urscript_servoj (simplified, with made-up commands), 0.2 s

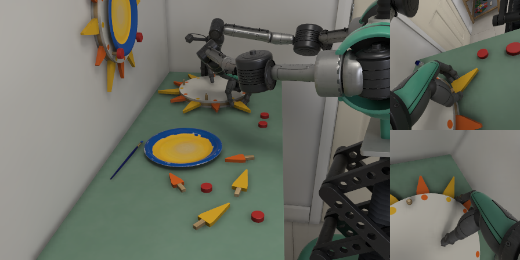R joints 79 21 -51 50 30 -88 66, 704 -260 36, -13 14 -98, 66 -73 -18, 96, tips 15 -13 123, 23 103 125, 6 103 126, -10 41 66, -21 39 60. L joints 91 -2 -88 45 118 -82 -89, 514 -110 22, 0 -1 -100, 66 75 0, 30, tips 16 -25 124, 25 -70 125, 6 -70 125, -10 -43 56, -22 -42 51. Torso joints 191. Base. Camera 18 1131 603, 42 -78 -46, -89 -46 -3
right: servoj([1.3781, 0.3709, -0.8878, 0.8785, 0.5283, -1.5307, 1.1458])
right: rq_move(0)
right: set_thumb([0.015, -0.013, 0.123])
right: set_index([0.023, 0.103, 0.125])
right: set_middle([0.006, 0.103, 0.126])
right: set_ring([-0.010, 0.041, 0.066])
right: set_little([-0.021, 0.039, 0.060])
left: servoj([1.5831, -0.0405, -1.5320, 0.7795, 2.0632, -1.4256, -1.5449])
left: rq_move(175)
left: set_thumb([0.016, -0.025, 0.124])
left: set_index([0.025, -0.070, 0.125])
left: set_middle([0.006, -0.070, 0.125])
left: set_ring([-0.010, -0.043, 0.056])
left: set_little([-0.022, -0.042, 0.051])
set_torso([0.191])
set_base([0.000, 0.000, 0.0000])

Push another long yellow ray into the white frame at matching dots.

right: servoj([1.3741, 0.3684, -0.8874, 0.8869, 0.5348, -1.5411, 1.1484])
right: rq_move(23)
right: set_thumb([0.015, -0.012, 0.123])
right: set_index([0.022, 0.094, 0.128])
right: set_middle([0.006, 0.102, 0.126])
left: servoj([1.5844, -0.0949, -1.5254, 0.6786, 2.0634, -1.4462, -1.5874])
left: rq_move(214)
left: set_thumb([0.015, -0.070, 0.102])
left: set_index([0.021, -0.047, 0.118])
left: set_middle([0.005, -0.045, 0.114])
left: set_ring([-0.011, -0.043, 0.056])
set_base([0.000, 0.000, 0.0001])
